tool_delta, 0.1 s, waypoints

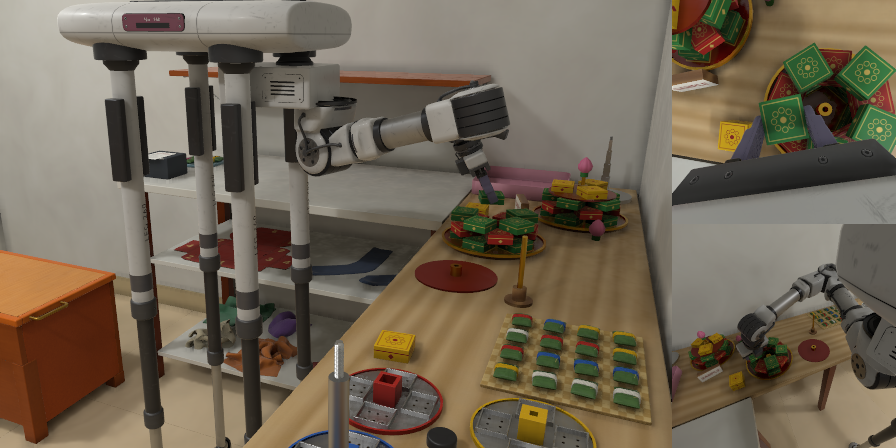R 384 375 1432, 46 89 -4, -10 1 -100, 54. Base. Camera 479, 0 30 95, 100 -1 0

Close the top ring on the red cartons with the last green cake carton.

R499500502500500500498 B500500500
